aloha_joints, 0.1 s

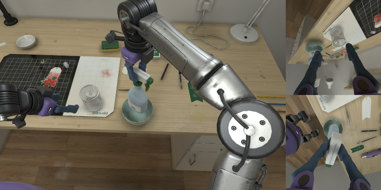R joints 132 15 -117 65 -48 96 -10, 542 -127 284, 0 0 -100, 79 -62 0, 23. L joints 130 43 -109 120 -86 59 -133, 472 115 202, 49 -30 -82, 52 85 0, 70. Torso joints 199. Camera 158 -144 740, 55 0 -83, 3 -100 2
[2.262, 0.759, -1.896, 2.100, -1.499, 1.034, -2.317, 0.70, 2.302, 0.264, -2.041, 1.132, -0.844, 1.679, -0.170, 0.23, 0.199]

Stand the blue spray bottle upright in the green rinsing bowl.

[2.262, 0.759, -1.896, 2.101, -1.499, 1.034, -2.316, 0.70, 2.281, 0.285, -2.047, 1.190, -0.862, 1.631, -0.146, 0.00, 0.199]
